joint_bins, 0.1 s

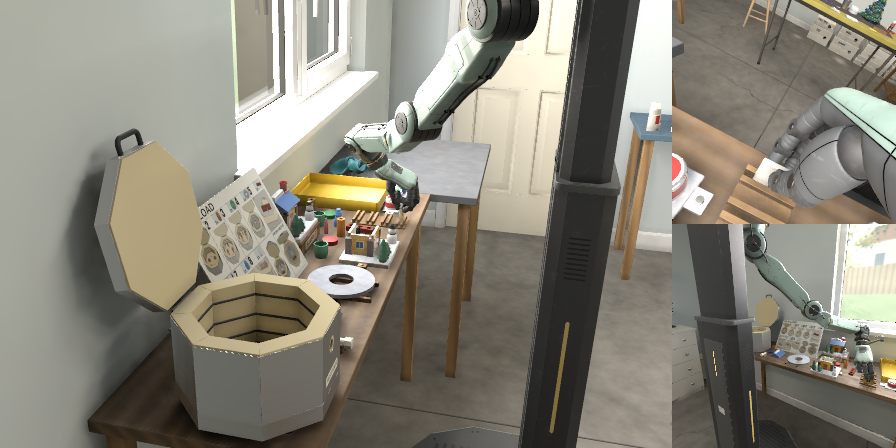R joints 49 40 35 -36 -91 138, 357 -534 63, 1 -22 -97, -100 -4 0, 3, tips 20 45 148, 31 67 150, 8 67 150, -13 49 77. Torso joints 722. Base. Camera -12 1526 846, 25 -89 -38, -96 -27 1

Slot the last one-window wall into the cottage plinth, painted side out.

128 124 142 128 120 122 0 128 128 128 127 127 127 128 127 127 128 128 127 128 128 128 128
